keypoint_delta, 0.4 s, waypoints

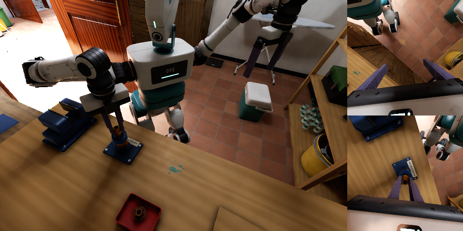R -188 465 362, 0 100 0, 81 0 58, 24. L 368 340 589, 0 100 0, 88 0 47, 128. Base. Camera 606, 3 73 68, 100 -4 0

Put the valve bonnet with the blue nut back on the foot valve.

R500507500520500514480500486 L500500500 B500500500
